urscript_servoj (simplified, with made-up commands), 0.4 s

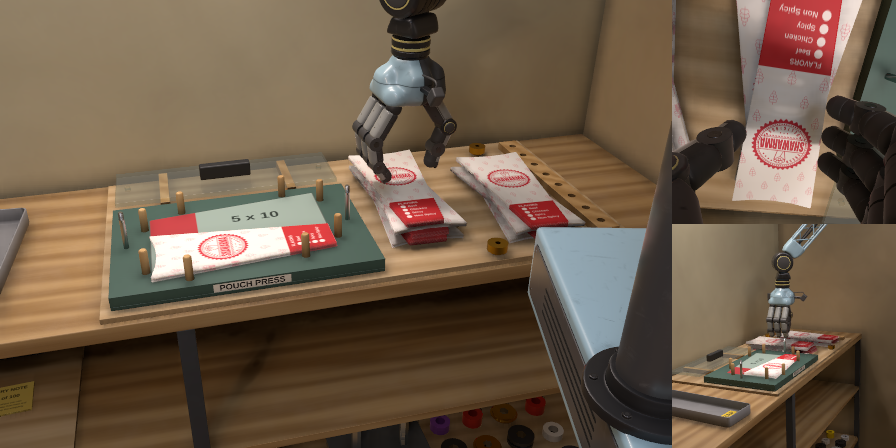R joints -11 43 25 100 -25 42 -62, 657 335 98, 0 1 -100, -35 94 1, 70, tips 0 -48 176, 30 46 178, 0 46 178, -30 46 178. Torso joints 569. Camera -432 396 582, 87 4 -49, 4 -100 -1
servoj([-0.1856, 0.7500, 0.4421, 1.7490, -0.4387, 0.7337, -1.0743])
rq_move(137)
set_thumb([0.000, -0.048, 0.176])
set_index([0.030, 0.046, 0.178])
set_middle([0.000, 0.046, 0.178])
set_ring([-0.030, 0.046, 0.178])
set_torso([0.569])

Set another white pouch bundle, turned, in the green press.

servoj([-0.2035, 0.7933, 0.4295, 1.7346, -0.4541, 0.7168, -1.0705])
set_thumb([0.000, -0.047, 0.176])
